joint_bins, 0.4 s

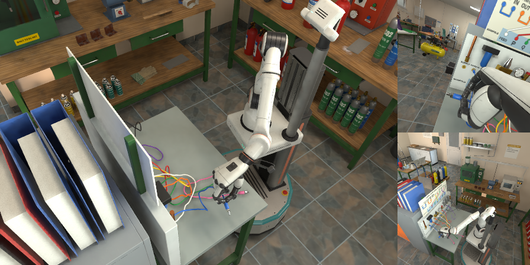R joints -56 1 129 102 -35 -39, 464 419 194, 24 30 -92, 97 1 25, 0, tips 24 59 154, 26 79 157, 9 64 89, -14 61 79, -31 60 72. Torso joints 540. Base. Camera 831 953 1409, -26 -58 -77, -92 39 1

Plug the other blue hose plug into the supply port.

119 146 108 167 86 167 0 128 128 128 128 128 128 128 128 128 128 128 128 128 128 128 128 128 128 128
